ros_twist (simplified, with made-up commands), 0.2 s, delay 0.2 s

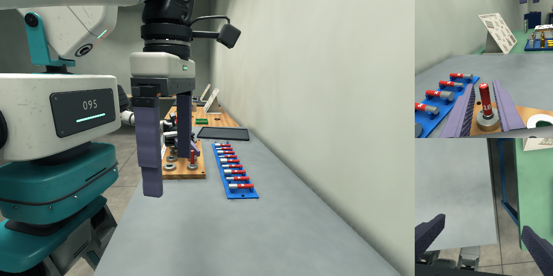R 420 -160 226, 0 0 -100, 0 -100 0, 128. L 343 263 83, 63 -75 -18, -77 -64 0, 31. Base. Camera 534 -454 367, -18 94 -29, 98 19 2

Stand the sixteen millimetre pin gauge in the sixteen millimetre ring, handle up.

right_twist: {linear: {x: 0.000, y: 0.000, z: 0.000}, angular: {x: 0.00, y: 0.00, z: 0.00}}
right_gripper: {position: 0.128}
left_twist: {linear: {x: 0.025, y: 0.011, z: 0.079}, angular: {x: 0.30, y: 0.55, z: 0.20}}
left_gripper: {position: 0.031}
cmd_vel: {linear: {x: 0.000, y: 0.000}, angular: {z: 0.00}}
